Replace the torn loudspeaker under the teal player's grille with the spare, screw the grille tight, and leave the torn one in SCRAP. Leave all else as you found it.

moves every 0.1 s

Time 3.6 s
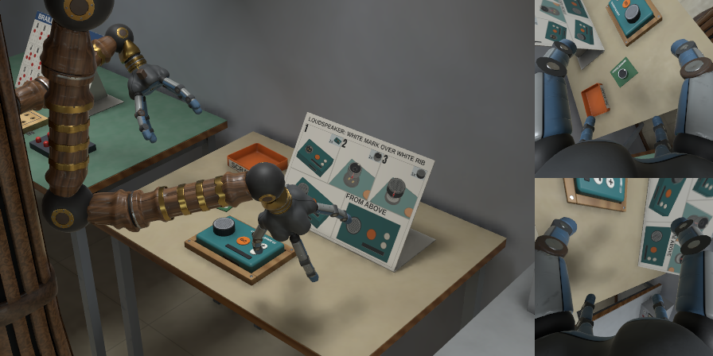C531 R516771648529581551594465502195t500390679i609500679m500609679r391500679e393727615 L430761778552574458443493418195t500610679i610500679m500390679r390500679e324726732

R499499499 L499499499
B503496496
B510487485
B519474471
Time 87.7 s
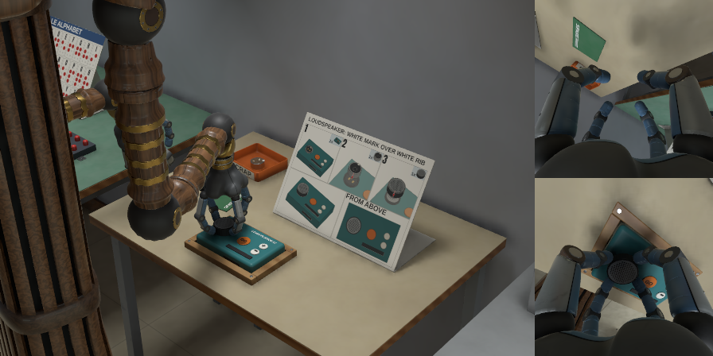C531 R468802708500600500564500423059t500460678i538499678m500538678r459499679e439729608 L419778761532586540438551440072t500546679i546500679m500454679r454500679e321707662

R500499499500458500500t500498499r498500499
R500500499500454500500t500499500i503500500m500503500r498500500
R500500499500454500500t500499500i504501500m500503500
R500499499500454500500t500498501i504501501m500503501r498501501
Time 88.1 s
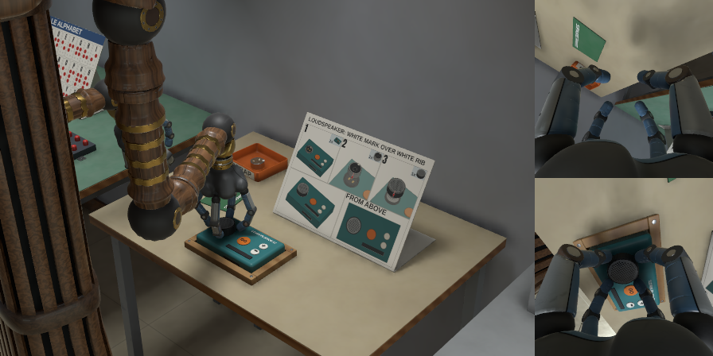C531 R468802708500600500598500482065t500458678i542500678m500542678r457499679e439729608 L419778761532586540438551440072t500546679i546500679m500454679r454500679e321707662

R500499499500454500500m500503501
R499500499500454500500i502500501
R499500499500454500500t500499500
R500499499500454500500
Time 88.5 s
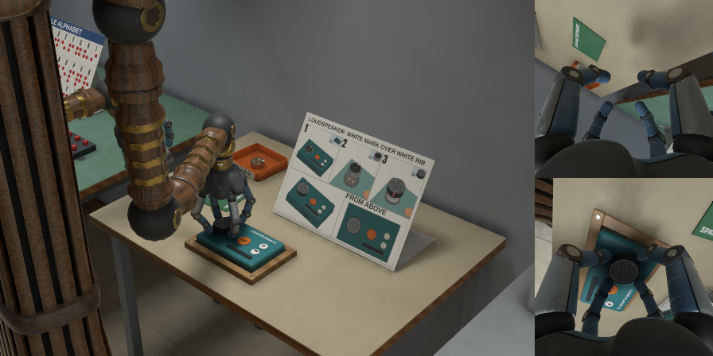C531 R468802708500600500586500551068t500456679i544500679m500544679r456500679e439729608 L419778761532586540438551440072t500546679i546500679m500454679r454500679e321707662

R500499499500455500500
R500499499500455500500
R500500499500454500500
R500500499500454500500
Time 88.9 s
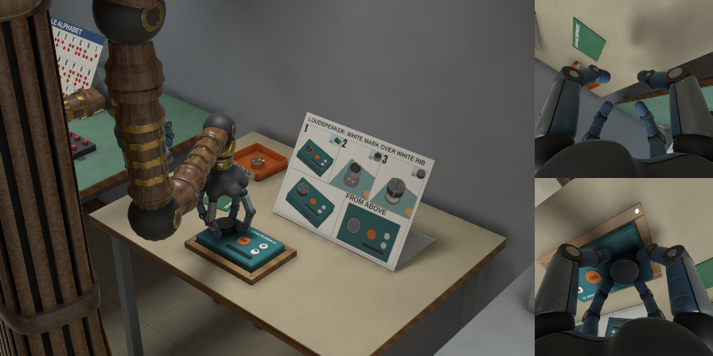C531 R468802708500600500532500595069t500456679i544500679m500544679r456500679e439729608 L419778761532586540438551440072t500546679i546500679m500454679r454500679e321707662

R499499499500454500500
R499499499500454500500
R499499499500454499500
R500500499500454499500
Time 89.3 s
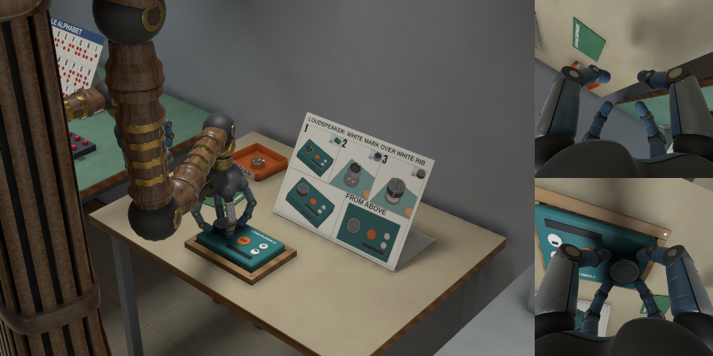C531 R468802708500600500462500593069t500456679i544500679m500544679r456500679e439729608 L419778761532586540438551440072t500546679i546500679m500454679r454500679e321707662

R500500499500454500500
R500499499500455500500
R500499499500455500500
R499500499500454500500
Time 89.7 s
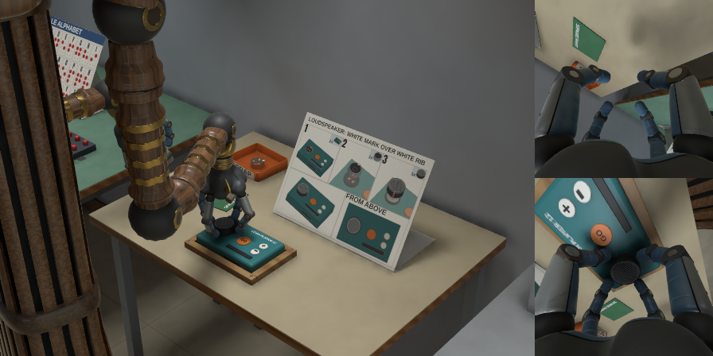C531 R468802708500600500411500546069t500456679i544500679m500544679r456500679e439729608 L419778761532586540438551440072t500546679i546500679m500454679r454500679e321707662

R499500499500454500500
R500499499500454500500
R500499499500454500500
R499499499500454500500
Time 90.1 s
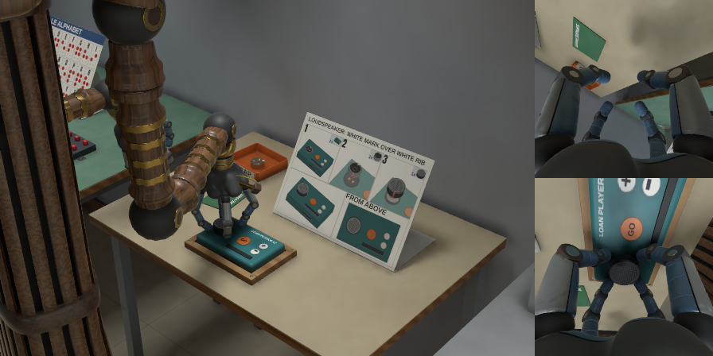C531 R468802708500600500403500476069t500456679i544500679m500544679r456500679e439729608 L419778761532586540438551440072t500546679i546500679m500454679r454500679e321707662

R499499499501454500500
R500499499501458500500
R500500498500464500500
R500500498500474500500
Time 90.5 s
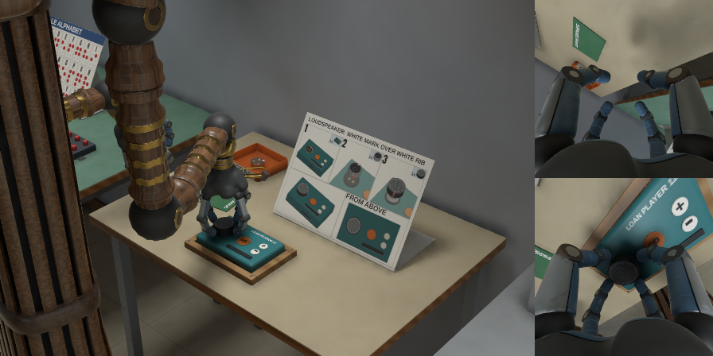C531 R468802708500600500433499425069t500456679i544500679m500544679r456500679e439729608 L419778761532586540438551440072t500546679i546500679m500454679r454500679e321707662

R500500499500485500500
R499499499500493500500
hold
hold
R500500499r501500500
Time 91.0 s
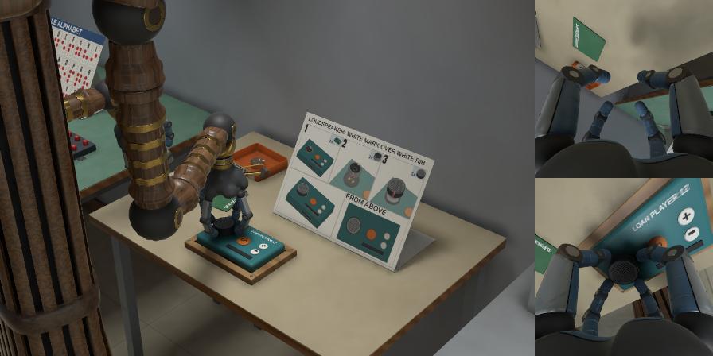C531 R468802708500600500441499419069t500456679i544500679m500544679r456500679e439729608 L419778761532586540438551440072t500546679i546500679m500454679r454500679e321707662

Rt500506500i495500500m500494500r505500500
Rt500510500m500490500
Rt500505500i495500500m500495500r506500500
R500499499500501500500t500505500i495500500m500495500r506500500
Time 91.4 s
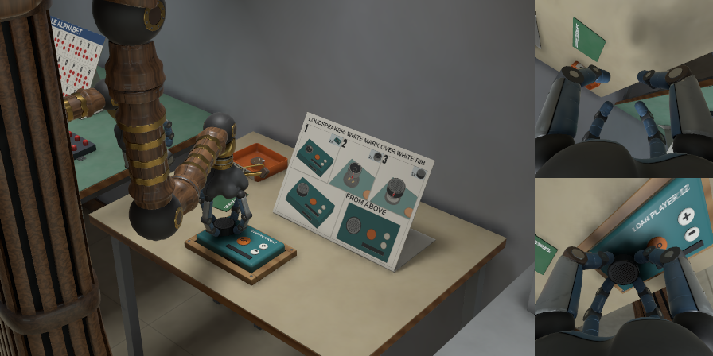C531 R468802708499600500441499419056t500462679i539500679m500538679r460500679e439729608 L419778761532586540438551440072t500546679i546500679m500454679r454500679e321707662

R500499499500502500500t500499500i495500500m500500499r501500500
R500500499501505499500t500505498i494500498m500492497r508500497
R500500499501515499500t500513494i484500492m500480491r520500491
R500499499500525500500t500519491i476500487m500471486r529499486
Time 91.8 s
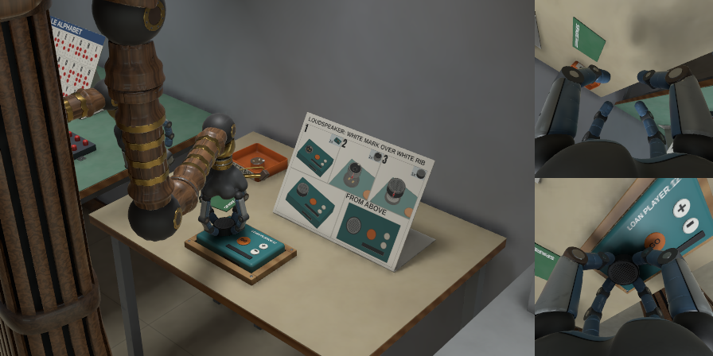C531 R468802708500600500428500430052t500464678i535499678m501536678r462500679e439729608 L419778761532586540438551440072t500546679i546500679m500454679r454500679e321707662

R500499499500535500500i478501489m499474488r527499487
R500498499500543500500t500517493i479501490r526499488
R500498499500546500500
R500498499500546500500
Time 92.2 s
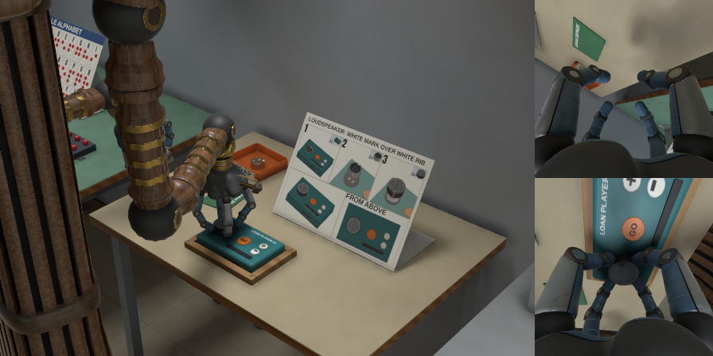C531 R468802708500600500401500488052t500465678i535500678m500536678r463501679e439729608 L419778761532586540438551440072t500546679i546500679m500454679r454500679e321707662

R500498499500545500500
R500498499500545500500t500515493i480501491m498476489r525499489
R501498499500546500500i481501491r524498489
R501498499500546500500m498477489r523498489
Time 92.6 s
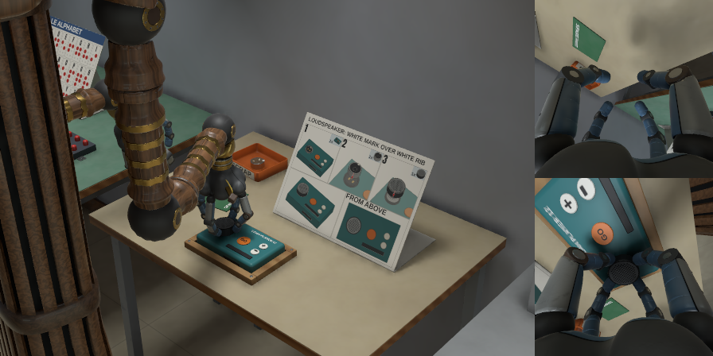C531 R467802708500600500417500555052t500465678i535500678m500537678r463501679e439729608 L419778761532586540438551440072t500546679i546500679m500454679r454500679e321707662

R501498499500545500500t500514494m498477490
R501498499500545500500
R502498499500546500500
R502498499500546500500
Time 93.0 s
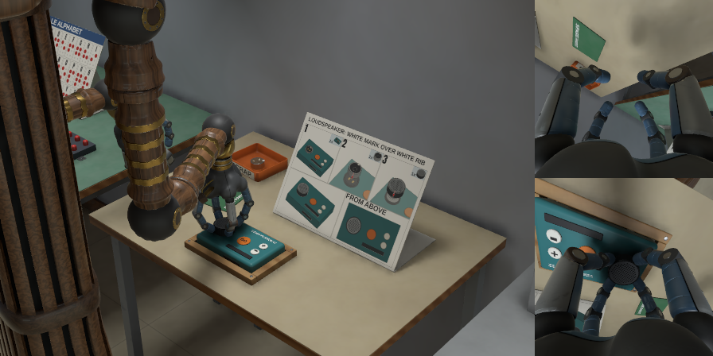C531 R467802708500600500472500596052t500465678i535500678m501537678r463501678e439729608 L419778761532586540438551440072t500546679i546500679m500454679r454500679e321707662

R502498499500545500500
R502498499500545500500
R502498499500546500500
R502498499500546499500m496476489r522498490
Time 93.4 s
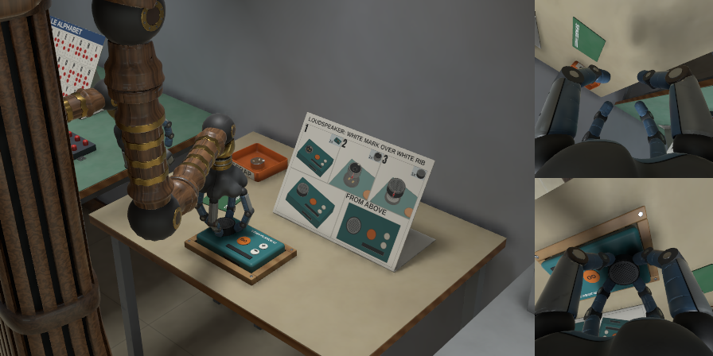C531 R467803708500600500541500591052t500465678i535500678m501537678r463501678e439729608 L419778761532586540438551440072t500546679i546500679m500454679r454500679e321707662

R502498498500546499500
R502498498500546500500
R502499498500545500500
R502499498500545500500
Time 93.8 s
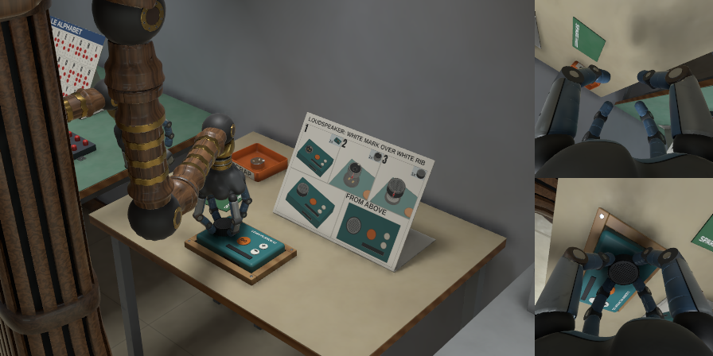C531 R467803708500600500590500544052t500464678i535500678m501536678r463500678e439729608 L419778761532586540438551440072t500546679i546500679m500454679r454500679e321707662

R502498498500546500500t500515493i481502492m496478490
R502498497500546500500
R501498497500543499500
R501498497500541499500
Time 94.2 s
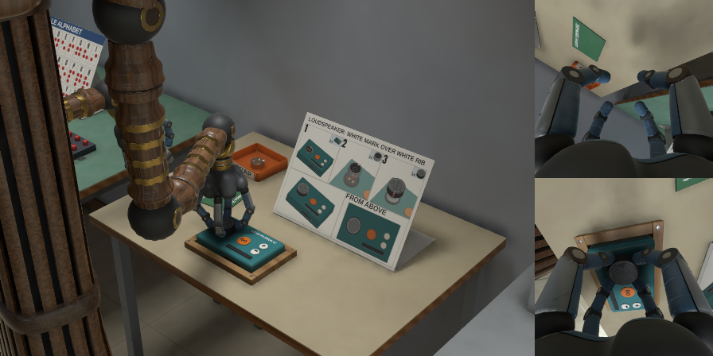C531 R467803708500600500597500477052t500464678i535499678m500536678r463500678e439729608 L419778761532586540438551440072t500546679i546500679m500454679r454500679e321707662

R501498497500537500500
R501498497500533500500
R501498498500530500500
R501498498499528500500
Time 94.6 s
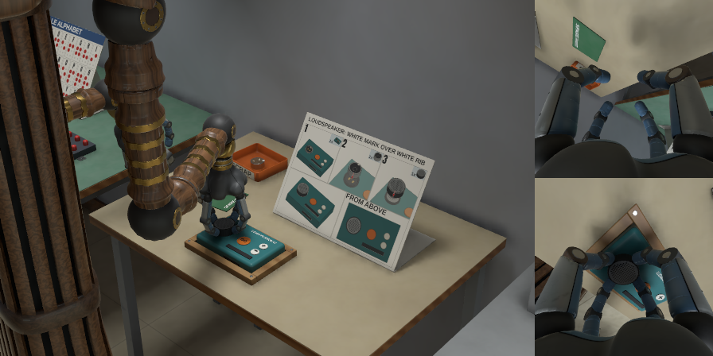C531 R468803708500600500575500434052t500464678i535498678m502536678r463501678e439729608 L419778761532586540438551440072t500546679i546500679m500454679r454500679e321707662

R501498498499527500500
R501498498500526500500t500517493i480505491m493478490r522496490
R501498498500525499500
R501498498500523499500i480507491m490478490r521493491
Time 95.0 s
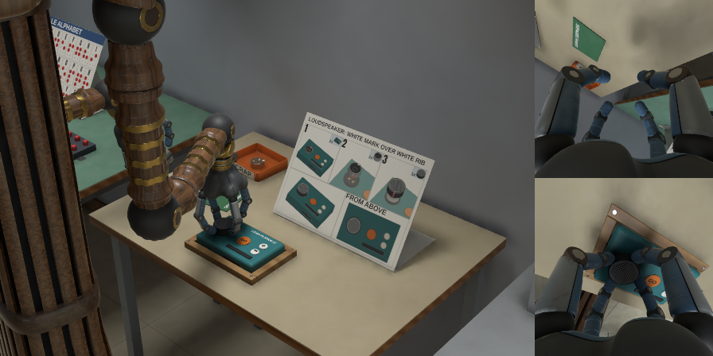C531 R467803708500600500547500411052t500464679i536495678m505535678r464504678e439729608 L419778761532586540438551440072t500546679i546500679m500454679r454500679e321707662

R502498498500518500500t500516493i480509491m488478490
R500499499500494500500i480511491m486479490r520490491
hold
Rr521490490
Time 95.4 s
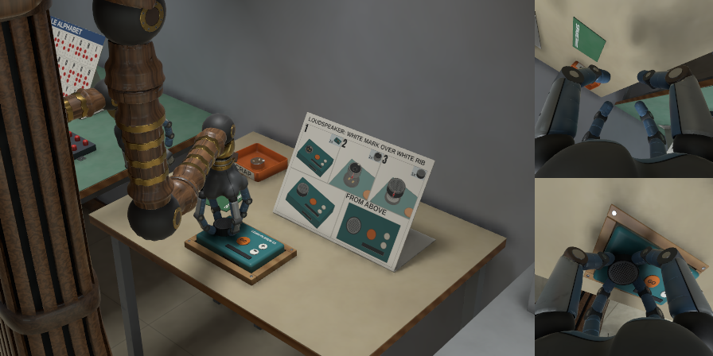C531 R468803708500600500550500413052t500464679i535498678m501536678r463501679e439729608 L419778761532586540438551440072t500546679i546500679m500454679r454500679e321707662

hold
R499499498
Rt500509496i490504496m496488495r513496495
R499499498500501500500t500501500i499500500m499499500r501500500
Rt500499500i501500500m500501500r499500500
Rt500499500i501501500m499501500r499500500
Rt500498499i502501499m499502499r498499499
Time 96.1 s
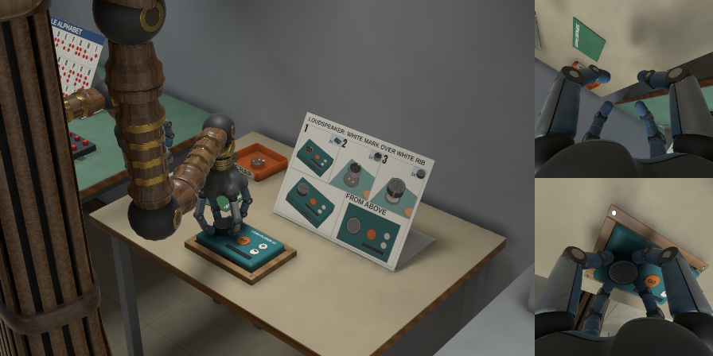C531 R468803708500600500549500413056t500461679i537497678m502538679r461502679e439729608 L419778761532586540438551440072t500546679i546500679m500454679r454500679e321707662

R499498498t500498500m499502500r498499500
R499493499t500492500i509502500m499508500r493499500
R500485499t500488500i516502500m499513500r488499500
R503477494501497498500t500484500i519502501m499517500r484499500
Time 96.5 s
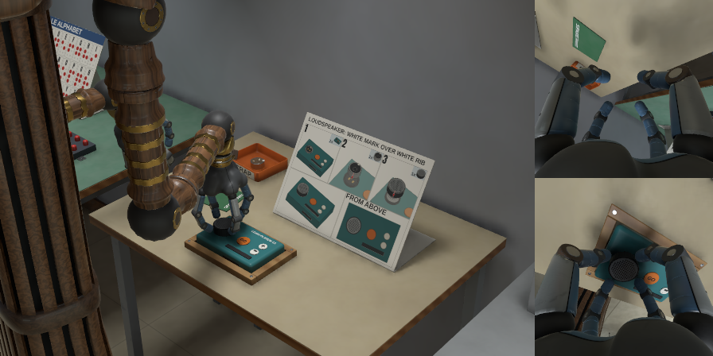C531 R467799708500600500549500413072t500453679i545499678m501545678r454501679e438729608 L419778761532586540438551440072t500546679i546500679m500454679r454500679e321707662

R509469485503489495500t500487500i514501501m499515501r486499500
R516468475504479492500
R522477465504471487500r496500500
R526486458504466484500
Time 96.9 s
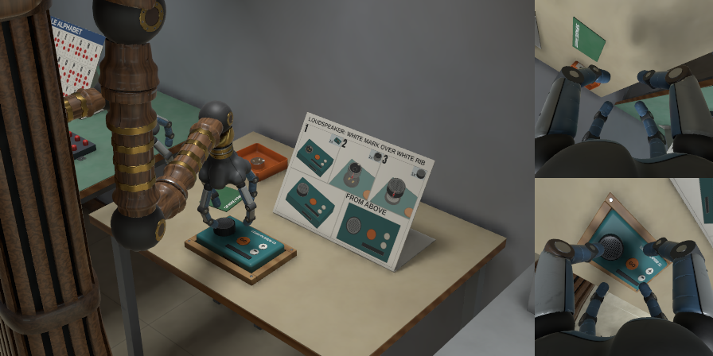C531 R474787699511599508572498430099t500440679i559500679m500559679r441500679e429729596 L419778761532586540438551440072t500546679i546500679m500454679r454500679e321707662

R529488454503464481500
R531488453501464478500
R531488453499464477500e477483441
R530489455497466477500
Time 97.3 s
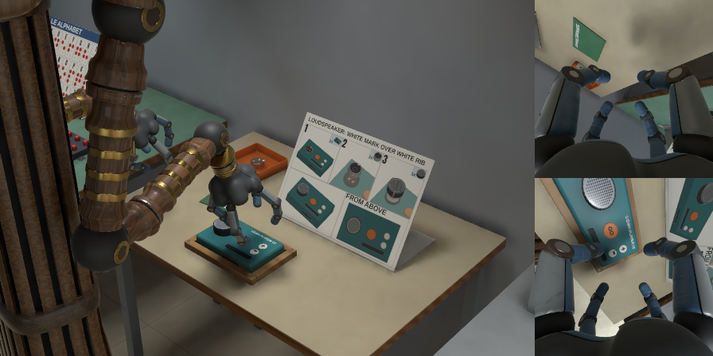C531 R488782679531592522594474477099t500440679i559500679m500560679r440500679e416723573 L419778761532586540438551440072t500546679i546500679m500454679r454500679e321707662

R526490462497472479500
R519492473497480483500
R510496486498490491500
hold
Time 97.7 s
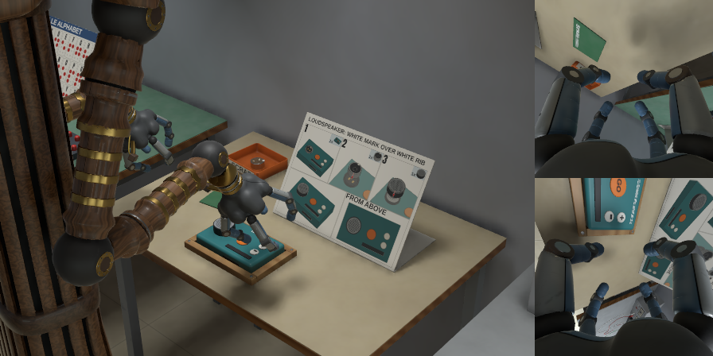C531 R497778667543585530588452508100t500440679i559500679m500560679r440500679e413717557 L419778760532586540438551441072t500546679i546500679m500454679r454500679e321707662

hold
R500500500500500499500
R500500500
hold
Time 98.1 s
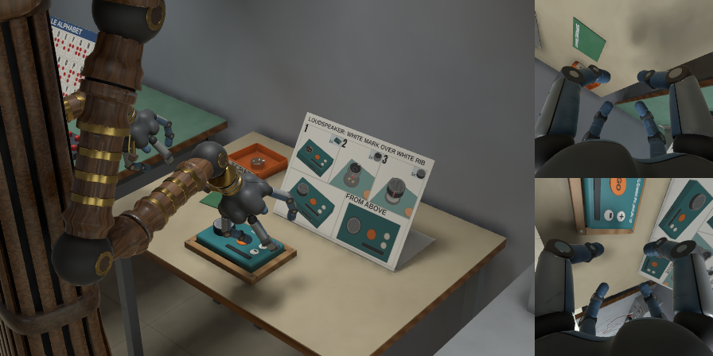C531 R497778667544584530587451508100t500440679i559500679m500560679r440500679e413717556 L419778761532586540438551440072t500546679i546500679m500454679r454500679e321707662

hold
hold
hold
hold
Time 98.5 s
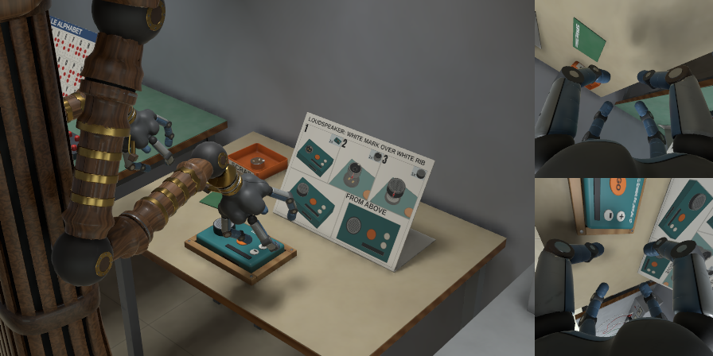C531 R497778667544584530587451508100t500440679i559500679m500560679r440500679e413717557 L419778761532586540438551440072t500546679i546500679m500454679r454500679e321707662

hold
hold
hold
hold
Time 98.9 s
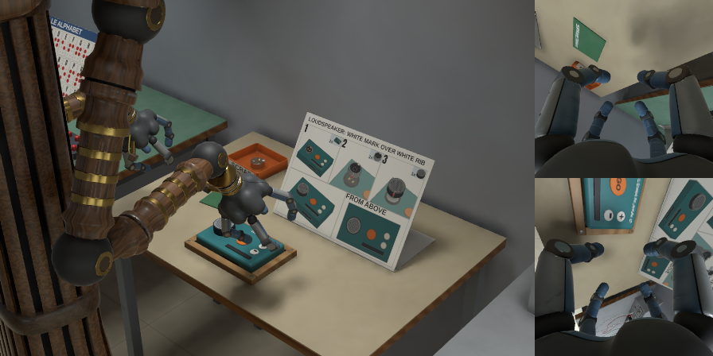C531 R497778667544584530587451508100t500440679i559500679m500560679r440500679e413717557 L419778761532586540438551440072t500546679i546500679m500454679r454500679e321707662

done
